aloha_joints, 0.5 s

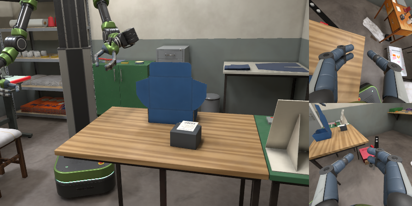R joints 32 24 42 68 -110 -20, 599 -274 998, 69 68 -25, 70 -71 -1, 32, tips 0 -25 145, 12 24 147, -12 24 147. L joints 15 32 66 69 -94 49, 748 216 1135, 61 -43 -67, -36 -90 25, 32, tips 0 25 145, 12 -24 147, -12 -24 147. Torso joints 809. Base. Camera 2103 232 1344, -94 17 -30, 19 98 -2
[0.269, 0.565, 1.155, 1.213, -1.639, 0.856, 0.25, 0.000, 0.025, 0.145, 0.012, -0.024, 0.147, -0.012, -0.024, 0.147, 0.554, 0.425, 0.732, 1.189, -1.920, -0.356, 0.25, 0.000, -0.025, 0.145, 0.012, 0.024, 0.147, -0.012, 0.024, 0.147, 0.809, 0.000, 0.000, 0.000]

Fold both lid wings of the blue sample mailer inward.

[0.272, 0.561, 1.163, 1.215, -1.642, 0.858, 0.25, 0.000, 0.025, 0.145, 0.012, -0.024, 0.147, -0.012, -0.024, 0.147, 0.554, 0.418, 0.747, 1.190, -1.923, -0.350, 0.25, 0.000, -0.025, 0.145, 0.012, 0.024, 0.147, -0.012, 0.024, 0.146, 0.809, 0.002, 0.041, -0.021]
